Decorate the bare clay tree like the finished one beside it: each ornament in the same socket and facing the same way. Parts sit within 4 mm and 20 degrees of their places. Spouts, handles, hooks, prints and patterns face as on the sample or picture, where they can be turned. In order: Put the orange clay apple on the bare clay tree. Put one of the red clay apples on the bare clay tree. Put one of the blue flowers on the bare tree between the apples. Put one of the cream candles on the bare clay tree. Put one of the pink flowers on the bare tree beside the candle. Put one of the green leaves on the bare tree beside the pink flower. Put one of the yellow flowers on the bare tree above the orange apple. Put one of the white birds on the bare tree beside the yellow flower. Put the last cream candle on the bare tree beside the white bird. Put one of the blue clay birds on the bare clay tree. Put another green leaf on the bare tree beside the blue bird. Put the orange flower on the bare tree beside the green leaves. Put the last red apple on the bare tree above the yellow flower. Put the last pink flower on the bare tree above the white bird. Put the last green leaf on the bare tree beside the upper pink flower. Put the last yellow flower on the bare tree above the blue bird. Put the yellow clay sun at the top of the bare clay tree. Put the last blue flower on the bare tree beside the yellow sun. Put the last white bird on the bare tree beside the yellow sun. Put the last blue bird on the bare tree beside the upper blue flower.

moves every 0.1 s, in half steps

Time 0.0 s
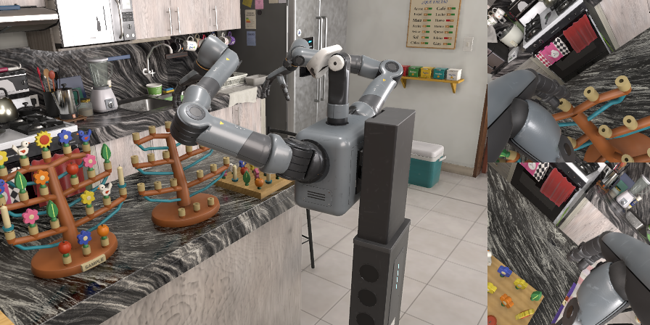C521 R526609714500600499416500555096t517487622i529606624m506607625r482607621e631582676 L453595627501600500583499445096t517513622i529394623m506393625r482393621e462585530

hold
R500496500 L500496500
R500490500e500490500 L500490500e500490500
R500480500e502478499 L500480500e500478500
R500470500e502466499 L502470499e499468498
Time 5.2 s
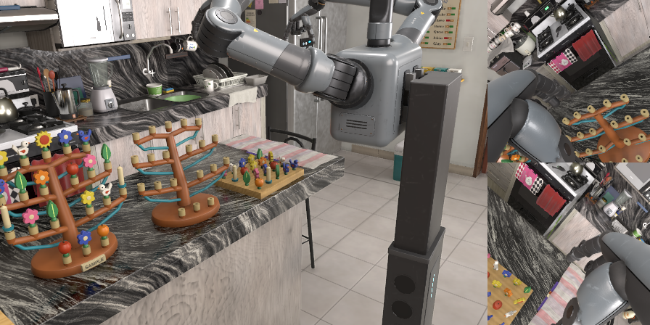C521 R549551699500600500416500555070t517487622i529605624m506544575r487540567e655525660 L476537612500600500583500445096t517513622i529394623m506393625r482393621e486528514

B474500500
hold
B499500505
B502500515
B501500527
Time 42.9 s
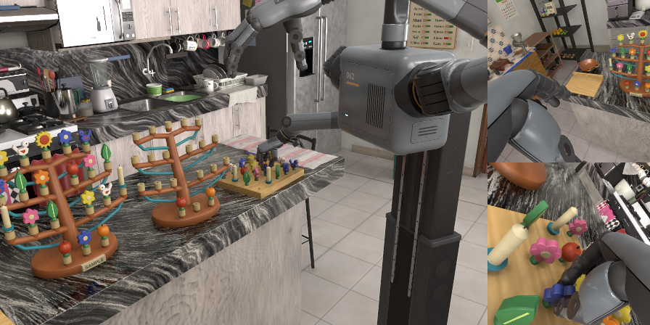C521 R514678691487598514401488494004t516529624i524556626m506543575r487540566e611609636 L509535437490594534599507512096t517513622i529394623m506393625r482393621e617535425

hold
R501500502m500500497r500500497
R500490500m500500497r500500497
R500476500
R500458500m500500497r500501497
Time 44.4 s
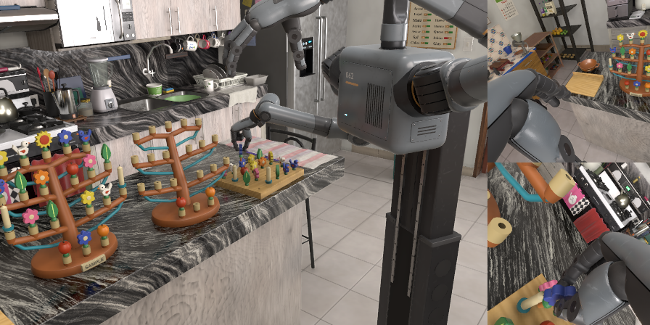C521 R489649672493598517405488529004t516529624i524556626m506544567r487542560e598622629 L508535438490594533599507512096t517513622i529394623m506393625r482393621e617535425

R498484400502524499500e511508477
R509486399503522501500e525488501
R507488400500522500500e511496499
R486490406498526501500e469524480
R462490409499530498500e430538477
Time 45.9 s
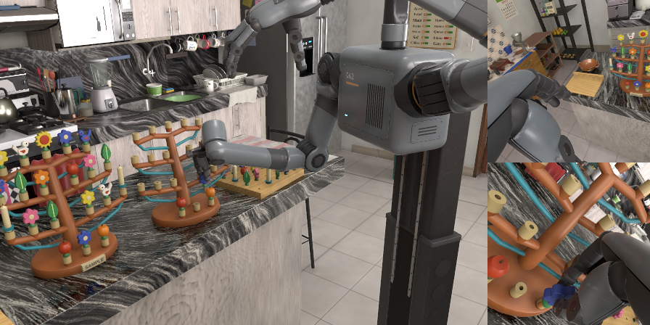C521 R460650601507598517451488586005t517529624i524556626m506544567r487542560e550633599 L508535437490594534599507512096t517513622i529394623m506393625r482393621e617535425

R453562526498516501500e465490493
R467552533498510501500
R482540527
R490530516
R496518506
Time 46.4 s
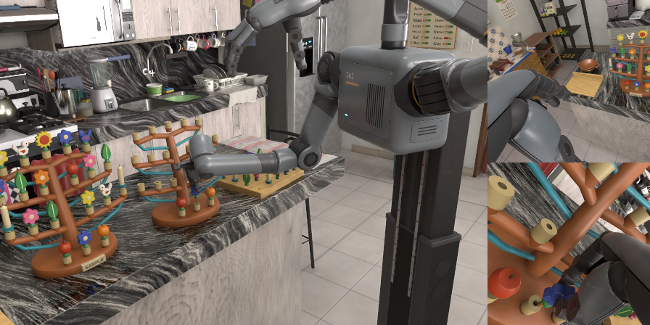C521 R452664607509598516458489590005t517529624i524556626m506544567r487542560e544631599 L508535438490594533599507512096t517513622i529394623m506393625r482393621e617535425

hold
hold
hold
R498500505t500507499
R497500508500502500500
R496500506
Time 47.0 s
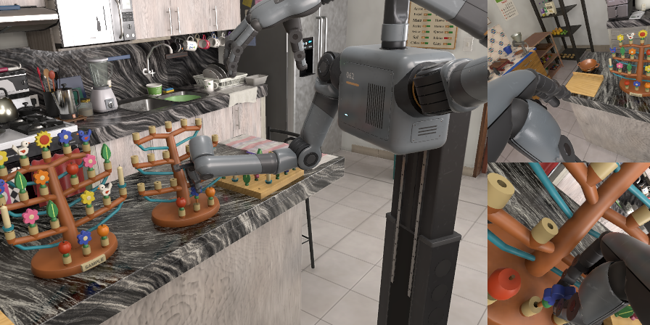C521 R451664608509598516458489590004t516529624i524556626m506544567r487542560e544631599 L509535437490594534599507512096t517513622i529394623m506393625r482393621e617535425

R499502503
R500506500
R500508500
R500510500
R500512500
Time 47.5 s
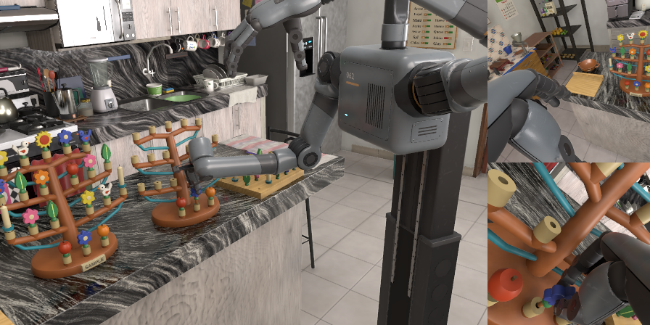C521 R451666608508598516459488590004t516529624i524556626m506544567r487542560e544631599 L509535437490594534599507512096t517513622i529394623m506393625r482393621e617535425

R501510502
hold
hold
hold
hold
R499506498e499500507
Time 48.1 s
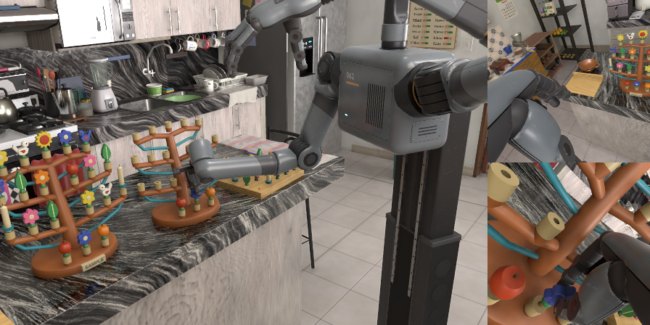C521 R451667609509598516459489590004t516529624i524556626m506544567r487542560e544632599 L509535437490594534599507512096t517513622i529394623m506393625r482393621e617535425

R497514499e497498513
R498516501e497498515
R498512501e497498513
R498506501t502507498e499500507
Re499500503
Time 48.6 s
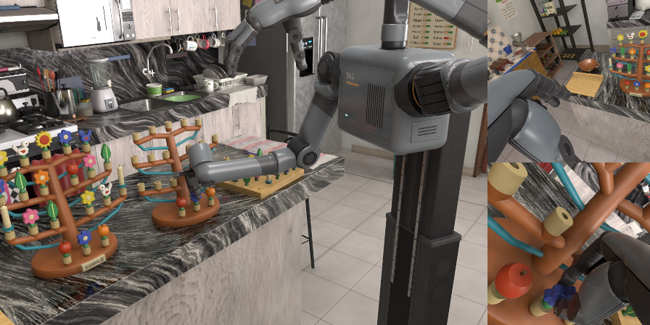C521 R450670609509598516459488590004t516529624i524556626m506544567r487542560e543631602 L508535437490594534599507512096t517513622i529394623m506393625r482393621e617535425

hold
hold
Rt502505499i500495498
R502500499t501502500i500498500
Rt500499500i500501500
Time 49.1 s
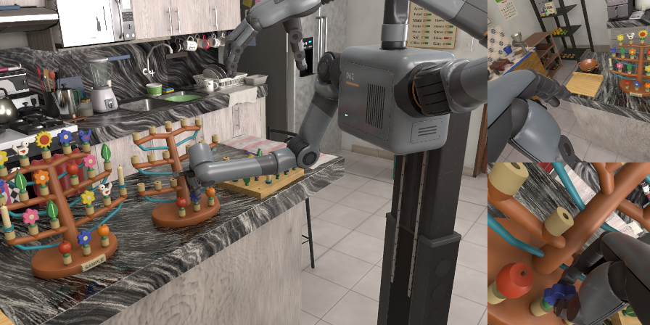C521 R450670608509598516459489590005t516529624i524557626m506544567r487542560e543631602 L508535437490594534599507512096t517513622i529394623m506393625r482393621e617536425

Rt500499500i500501500
Rt500498500i500502500
R500502500t500497500i500502500
Rt500495500i501506500m500500501r500500501
Rt500491500i501513499m500499504r500499504
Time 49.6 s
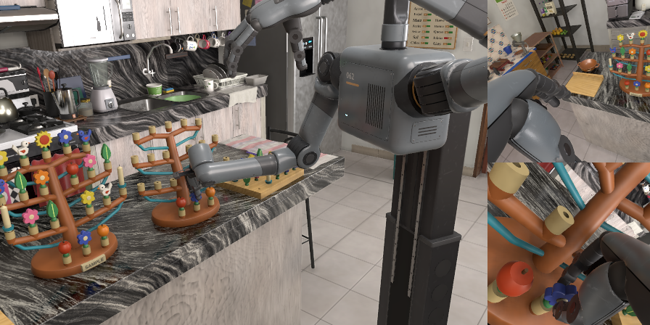C521 R451671608509598516459489590010t516525624i525560626m506544567r487542560e544631602 L508535437490594534599507512096t517513622i529394623m506393625r482393621e617536425

Rm500500505r500499505
Rt501497500m500500505r500499505
Rt500502500i500502500m500500504
Rt500503500
Rt500502500r500500501
hold
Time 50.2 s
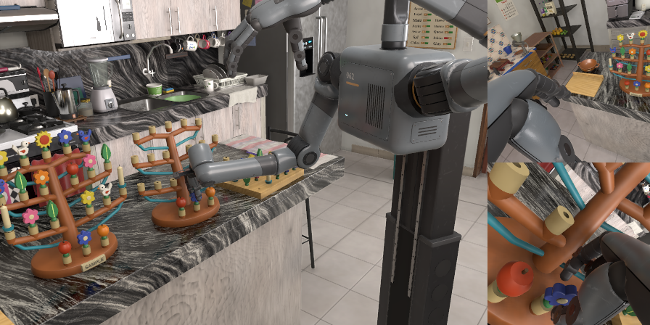C521 R451671608509598516459489590019t516522624i526571625m506544575r487540566e544631602 L508535437490594534599507512096t517513622i529394623m506393625r482393621e617536425

R500496500
R502486499
R502474499
R506458495
R512444487
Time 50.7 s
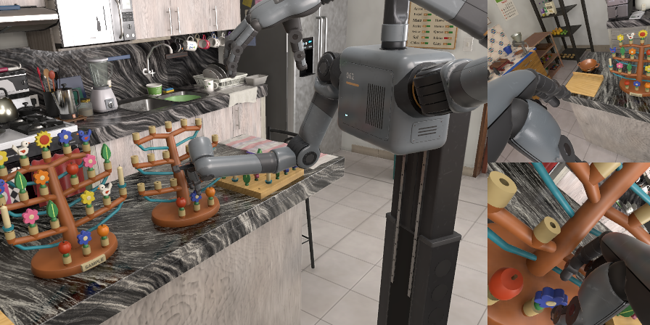C521 R451663607508598516459488590019t516522624i526571625m506544575r487540567e543631602 L508535437490594534599507512096t517513622i529394623m506393625r482393621e617536425

R525432474500496500500
R539424467500492500500
R553424477500490500500
R563430499500488500500
R563444535500486500500e549506542
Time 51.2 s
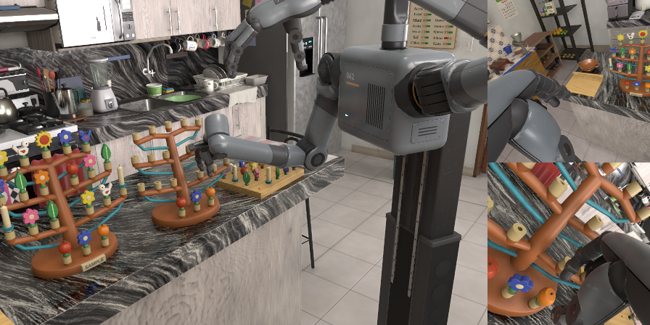C521 R462646603506598517452488587019t516522624i526571625m506544575r487540567e550633603 L508535437490594534599507512096t517513622i529394623m506393625r482393621e617536425

R559462567499484498500
R551478586499484498500
R543486593500484500500
R539492594500482500500
R538496593500482500500
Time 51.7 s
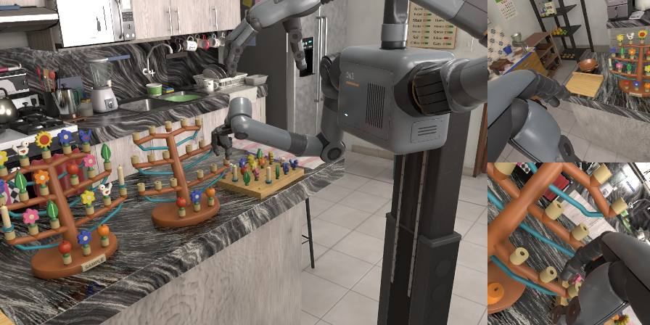C521 R476639627503599517438489577019t516522624i526571625m506544575r487540567e568632618 L508535438490594534599507512096t517513622i529394623m506393625r482393621e617535425

R538498593500482500500e577480550
R539500594498482501500e580474547
R539504594499482503500
R536506596501482502500
R523508598500484500500
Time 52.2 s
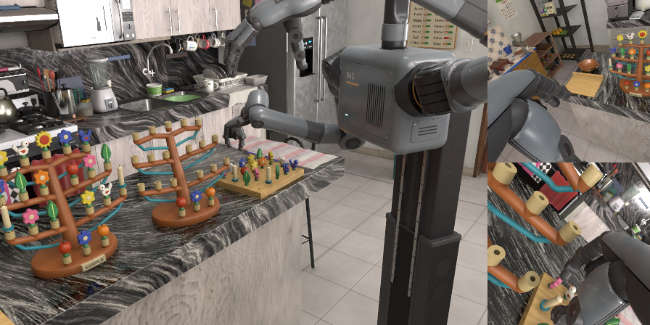C521 R486640653500599516425489566019t516522624i526571625m506544575r487540567e588626629 L509535438490594534599507512096t517513622i529394623m506393625r482393621e617535425

R513510599500486500500
R512516597500486500500
R517524595498484501500
R516542579499484503500e532476519
R509560558501486502500
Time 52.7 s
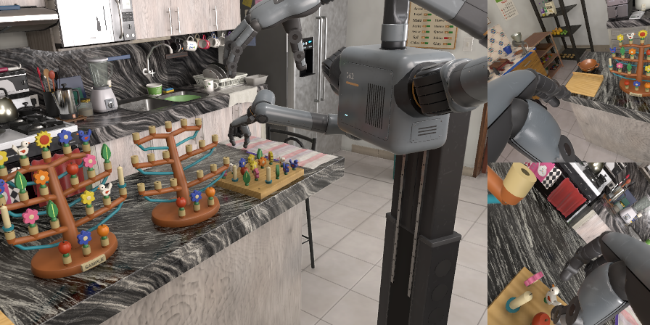C521 R489646675497599515418490556019t516522624i526571625m506544575r487540567e596619635 L508535437490594534599507512096t517513622i529394623m506393625r482393621e617535425

R488568524501488502500
R465566493500490500500
R465554484
R477540489
R491522496
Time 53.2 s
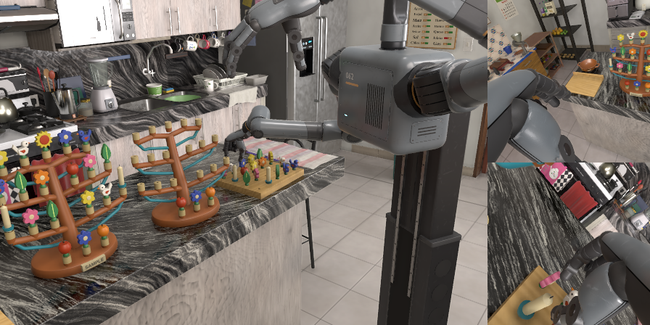C521 R483662677497599515414490550019t516522624i526571625m506544575r487540567e592621634 L508535437490594534599506512096t517513622i529394623m506393625r482393621e617535425

hold
hold
R502498499
hold
hold
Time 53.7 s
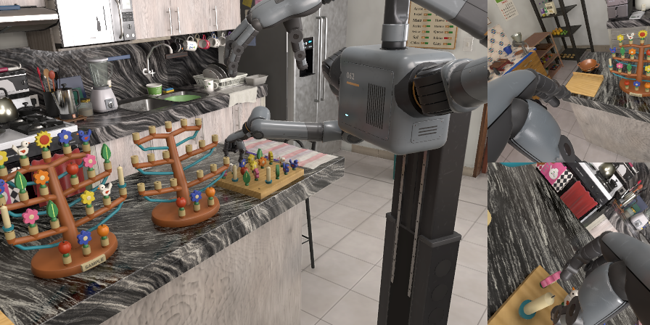C521 R483662677496599515414489550019t516522624i526571625m506544575r487540567e592622634 L509535437490594534599507512096t517513622i529394623m506393625r482393621e617535425

hold
R499500498
hold
hold
hold
hold
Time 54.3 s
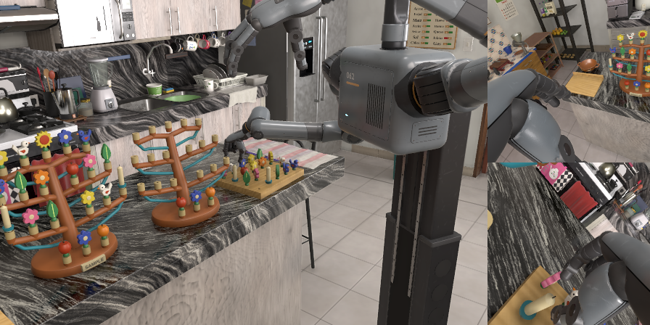C521 R483662676496599515414489550019t516522624i526571625m506544575r487540567e592622634 L509535437490594534599507512096t517513622i529394623m506393625r482393621e617535425

R498516501t500506500i499494500
R497532499
R497542499t500506500i499493500
R499544498t500505500i499493500
R500534500t500505500i499493500
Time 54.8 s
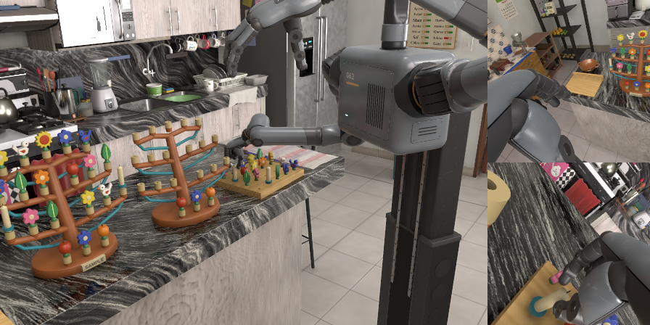C521 R482669676496599515414489550009t517528624i525564625m506544575r487540567e591623631 L509535437490594534599507512096t517513622i529394623m506393625r482393621e617536425

R501518502t500505500i499493500
Rt500503500i499493500
R502504499t501504499i500495498
Rt501506498i499494497m500500497r500500497
R501502502
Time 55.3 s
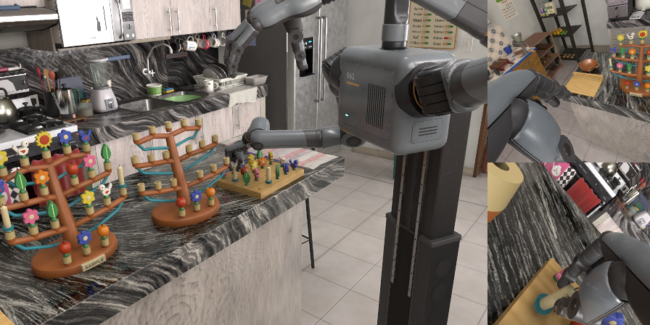C521 R483673676496599515414489550003t516531624i524558626m506544574r487540566e591624631 L509535437490594534599507512096t517513622i529394623m506393625r482393621e617535425

R499490503m500500497r500500497
R501474502m500500497r500500497
R508456503
R516440505m500500497r500501498
R524422508
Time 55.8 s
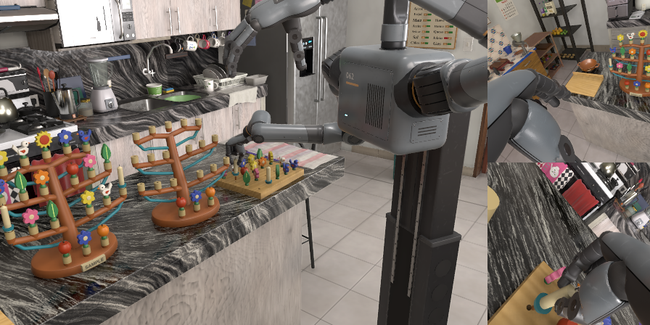C521 R484664677496599515414489550003t516531624i524558625m506544569r487541561e593622633 L508535437490594534599507512096t517513622i529394623m506393625r482393621e617536425

R530408510e531466529
R525400501t502505499m500500499r500501499
R515400486
R496408462
R476420440
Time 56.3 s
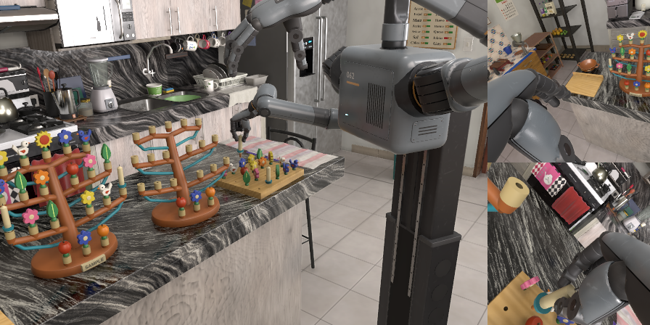C521 R489639674496599515414489550003t516531624i524558625m506544567r487542560e597615639 L509535438490594533599507512096t517513622i529394623m506393625r482393621e617535425

R464436424
R457452416
R449466414e436510515
R444472412e424508514
R442478413e417510509
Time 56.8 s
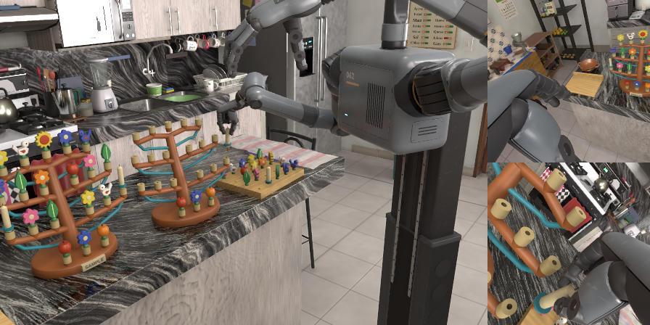C521 R478627654496599515414489550003t517531624i524558625m506544567r487542560e581618643 L509535437490594533599507512096t517513622i529394623m506393625r482393621e617535425

R440482414
R438484415
R437484413
R437488413
R437490413
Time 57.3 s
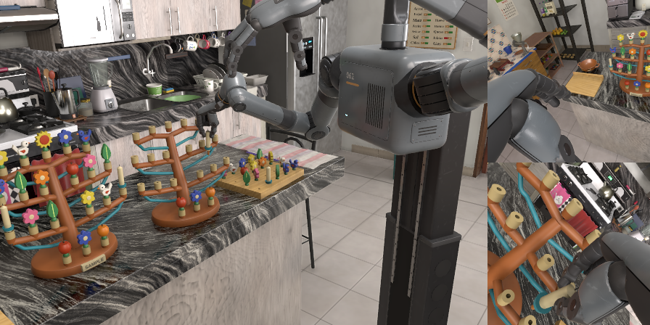C521 R462622631497599515414489550003t517531624i524558625m506544567r487542560e556620640 L508535437490594533599507512096t517513622i529394623m506393625r482393621e617535425

R437492416
R436492414
R435494417e418488459
R434496415e421484455
R433496417
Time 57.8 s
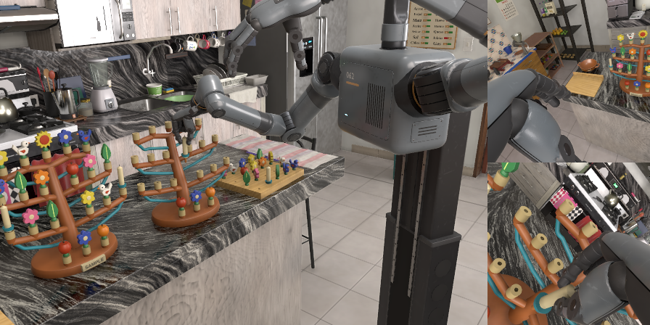C521 R443620605497599515414490550003t517531624i524558625m506544567r487542560e533617629 L508535437490594533599507512096t517513622i529394623m506393625r482393621e617535425

R432498420
R429500422
R424504426
R415510440
R412518460499500503500
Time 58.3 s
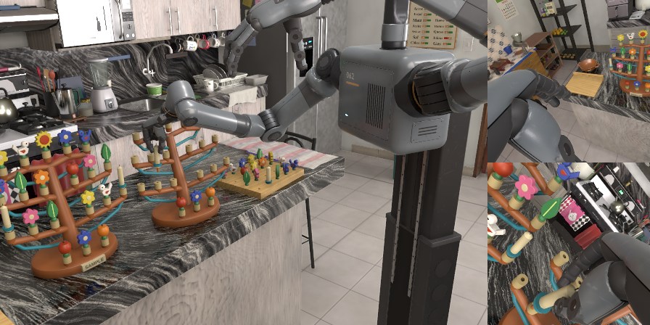C521 R422621585497599515414490550003t517531624i524558625m506544567r487542560e515610612 L509535437490594533599507512096t517513622i529394623m506393625r482393621e617535425

R427528493
R446532521
R467532528
R484528522
R496518513
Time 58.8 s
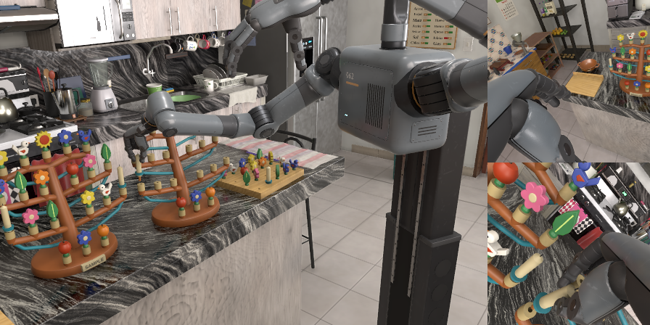C521 R409628586497599515414489550003t517531624i524558625m506544567r487542560e510606607 L508535437490594533599507512096t517513622i529394623m506393625r482393621e617535425

hold
hold
R500500500
hold
R501504502
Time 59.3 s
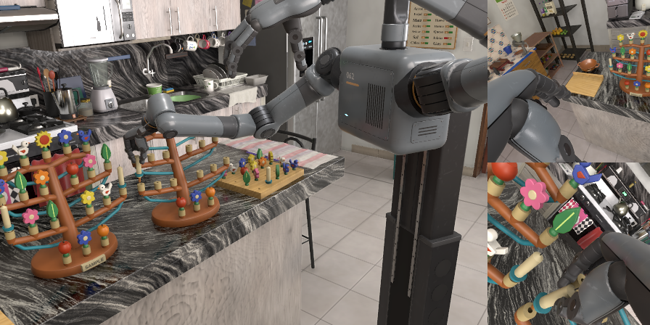C521 R409629587496599515414489550003t517531624i524558625m506544567r487542560e510607608 L508535437490594534599507512096t517513622i529394623m506393625r482393621e617535425

R504506503
R503508501
R502508499
R502512499
R500514500
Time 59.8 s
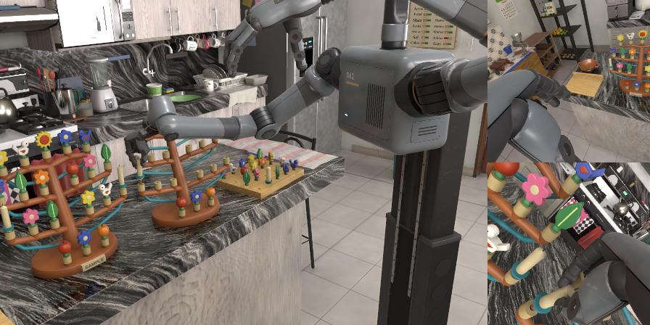C521 R409631587496599515414489550003t517531624i524558625m506544567r487542560e511608608 L509535437490594534599507512096t517513622i529394623m506393625r482393621e617535425

R500510500
hold
hold
hold
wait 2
Re499496507
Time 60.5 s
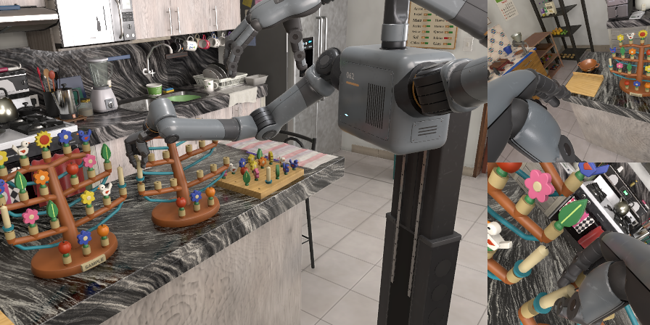C521 R409633587496599515414489550003t517531624i524558625m506544567r487542560e511608608 L509535437490594534599507512096t517513622i529394623m506393625r482393621e617535425

R501498502
R501498502
hold
hold
R500508500
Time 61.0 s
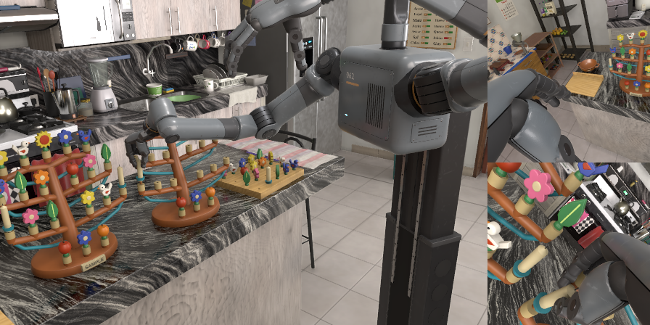C521 R409633587496599515414489550003t517531624i524558625m506544567r487542560e511608609 L509535437490594534599507512096t517513622i529394623m506393625r482393621e617535425

R499516498
R497516499
R497512499
hold
R500502500
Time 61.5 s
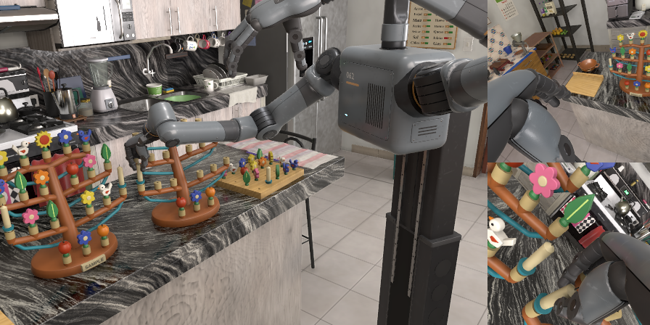C521 R409636587496599515414489550003t517531624i524558625m506544567r487542560e512608608 L509535437490594534599507512096t517513622i529394623m506393625r482393621e617535425

hold
hold
Rt500504499i500496499
Rt500501500i500499500
Rt500499500i500501500
R502502499t500498500i500501500
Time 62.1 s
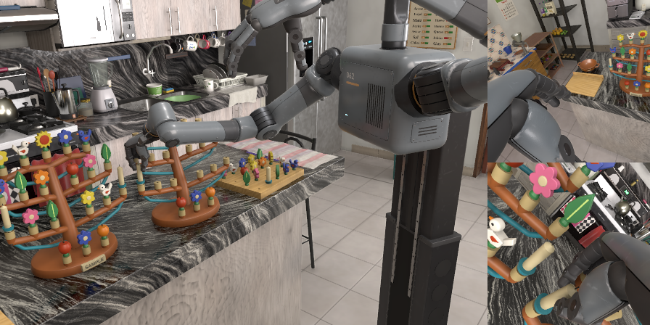C521 R409636587496599515414489550005t516530624i525560626m506544567r487542560e512608608 L509535437490594534599507512096t517513622i529394623m506393625r482393621e617535425

Rt500498500i500502500
Rt500497500i500502500
Rt501495500i501507500m500500501r500500501
Rt501493500i501509500m500500504r500499504
Rt501496500m500500506r500499505
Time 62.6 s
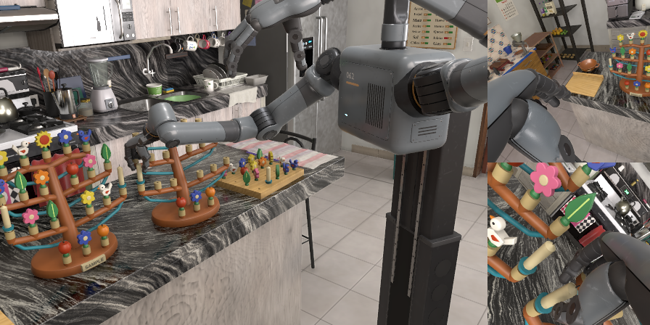C521 R409636587496599515414489550015t517524624i525568626m506544570r487541563e512608608 L508535437490594534599507512096t517513622i529394623m506393625r482393621e617535425

Rt500498500m500500505r500499504
Rm500500503r500499503
Ri500500499m500500502
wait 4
R501498502
R501486502
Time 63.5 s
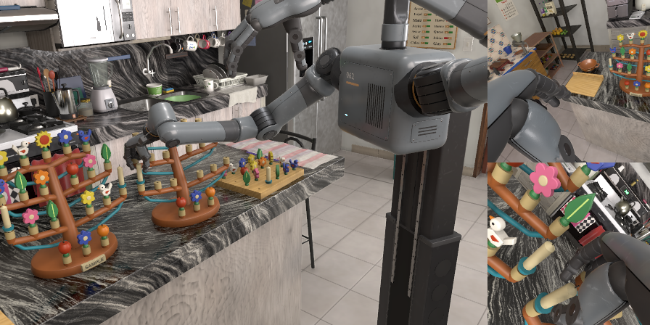C521 R409636587496599515414489550017t517523624i526570625m506544575r487540566e512608608 L508535437490594534599507512096t517513622i529394623m506393625r482393621e617535425

R504470498
R508454489
R519444484
R545444483500496500500
R571452490500492500500
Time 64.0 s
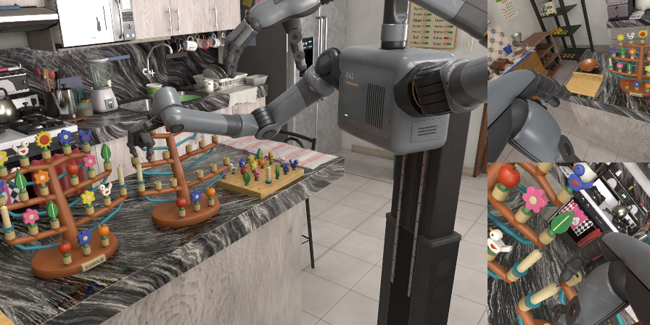C521 R416623584495599515413489548017t517523624i526570625m506544575r487540566e512608609 L508535437490594534599506512096t517513622i529394623m506393625r482393621e617535425

R582470523502490499500
R579484558502488499500e557526572
R575494581500488500500
R568498589500486500500
R562502590502484499500
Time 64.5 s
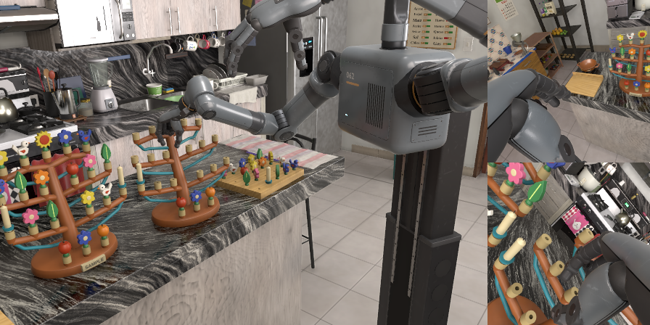C521 R436620601492599515408487537017t517523624i526570625m506544575r487540566e528615627 L508535438490594534599507512096t517513622i529394623m506393625r482393621e617535425

R559502589503484501500
R558504587503486501500
R557504590501484502500
R556506593500484500500
R555508593500484500500
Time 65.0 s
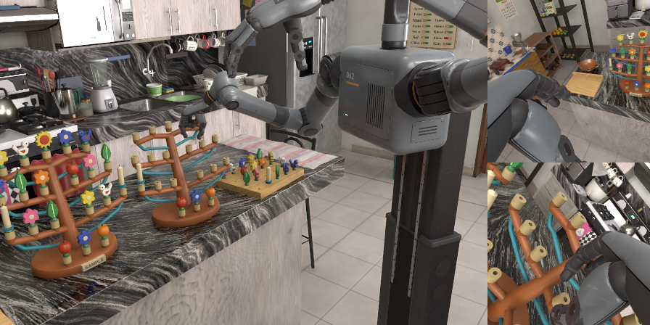C521 R451621626489598514404486523017t517523624i526570625m506544575r487540566e552617643 L509535437490594534599507512096t517513622i529394623m506393625r482393621e617535425

R553510594501482502500e596488534
R553510594503482501500
R552510593503482501500
R549514592501482502500
R549516592501484502500
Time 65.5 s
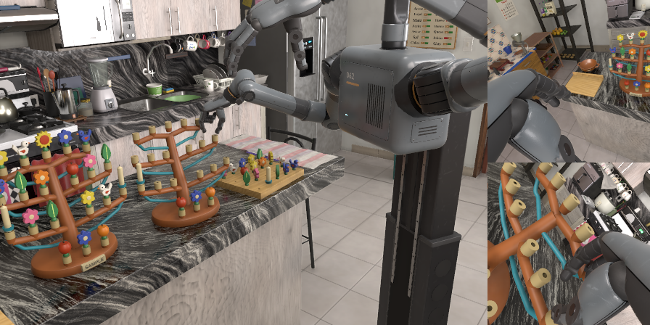C521 R463623649485598513402484507017t517523624i526570625m506544575r487540566e577613649 L509535437490594534599507512096t517513622i529394623m506393625r482393621e617535425

R548520594500484500500
R546524594500484500500
R543530593501484502500
R538538591501484502500
R531548587501484502500
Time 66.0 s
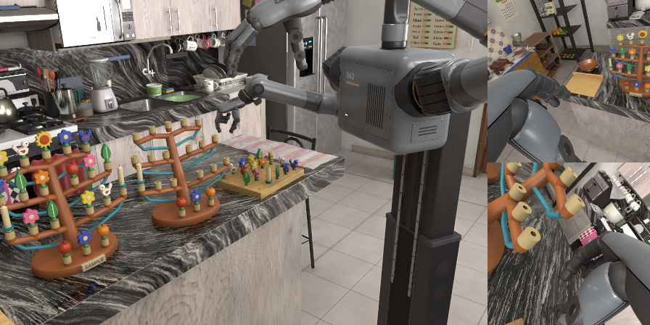C521 R476632676482598510402483491017t517523624i526570625m506544575r487540566e591607651 L509535437490594534599507512096t517513622i529394623m506393625r482393621e617535425

R521564577501486502500
R508580563501486502500
R491592539500486500500
R474596515500488500500
R468590499501490502500
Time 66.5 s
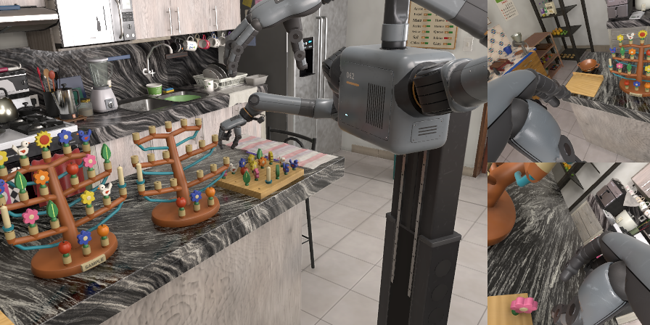C521 R475653688480598508404482480017t517523624i526570625m506544575r487540566e587608652 L509535438490594534599507512096t517513622i529394623m506393625r482393621e617535425

R468580490501492502500
R477564489
R487544493
R496524497
hold
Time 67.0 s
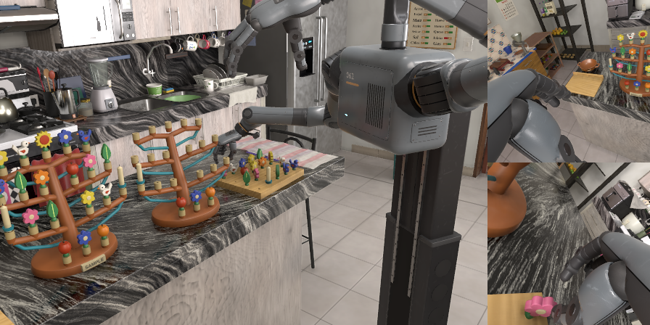C521 R470668686479597507405481476017t517523624i526570625m506544575r487540566e579612649 L509535437490594534599507512096t517513622i529394623m506393625r482393621e617535425

hold
hold
R502514499t500504500i500498500
R504532498t500506500i500496500
R502542499
R501542502t500505500i500496500
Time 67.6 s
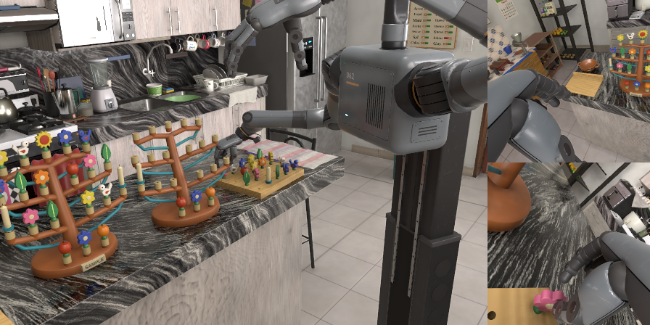C521 R470672686479597507405481476012t517527624i525567625m506544575r487540566e578614648 L509535437490594534599507512096t517513622i529394623m506393625r482393621e617535425

R500530500t500505500i500496500
R502518499i500496500
Rt500505500i500496500
R500502500t500505500i500496500
Rt500501500i500499500
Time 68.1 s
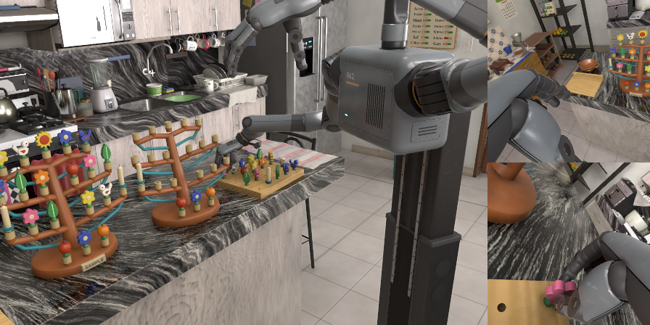C521 R471678686479597507405481476003t516533624i525562625m506544575r487540566e577615647 L509535437490594534599507512096t517513622i529394623m506393625r482393621e617535425

R500498500t501504499i500496499m500500499r500500499
R500488500t501505498i500495498m500500497r500500497
R500474500t501507498i499494498
R506458504m500500497r500500497
R513444504499502498500m500500497r500500497
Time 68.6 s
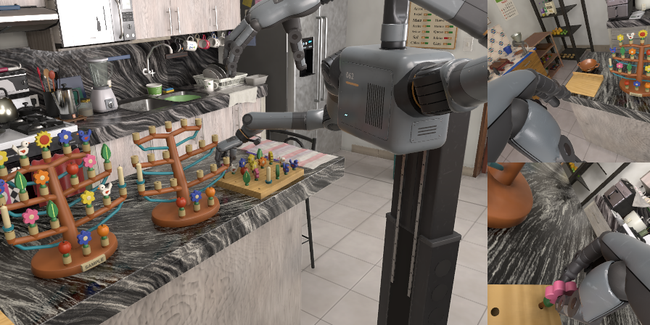C521 R471673686479597507405481476002t516534624i525561625m506544572r487540563e579613648 L508535438490594533599507512096t517513622i529394623m506393625r482393621e617535425

R524426508499506498500m500500497
R531412509500512500500m500500497r500501498
R530404502500516500500
R524402490500518500500
R513408469500520500500
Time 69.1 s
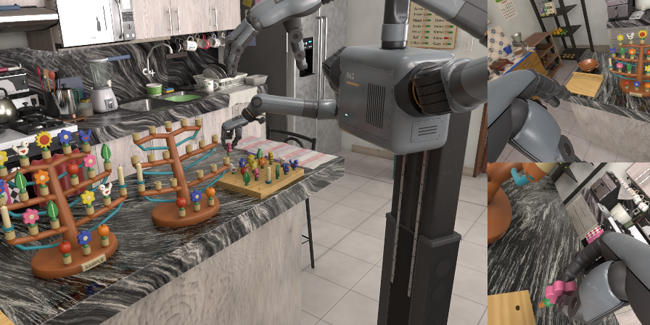C521 R477653687480598509403482486002t516534624i525561625m506544568r487541560e591608650 L509535438490594533599507512096t517513622i529394623m506393625r482393621e617535425

R504414451500522500500e523508484
R495424433500524500500
R491436421500524500500
R487446412500524500500
R485454409498526501500
